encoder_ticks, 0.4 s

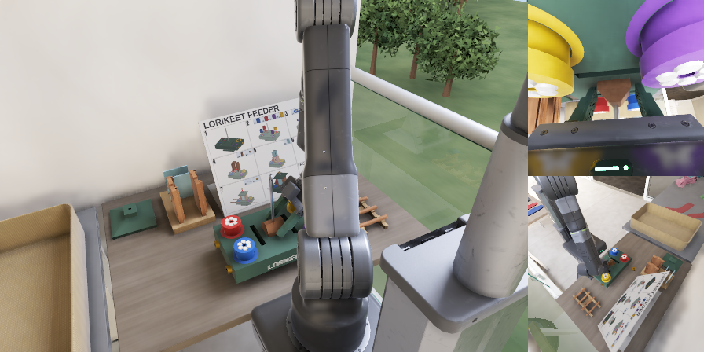R joints 25 40 109 46 64 31, 349 -25 96, 0 72 -69, -100 0 1, 58. Torso joints 470. Base. Camera -294 258 738, 76 -31 -57, -41 -91 -6
2335,2508,3288,2576,2778,2403,58,470,0,0,2048

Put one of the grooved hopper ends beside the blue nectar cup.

2346,2466,3269,2539,2826,2439,36,471,0,0,2048
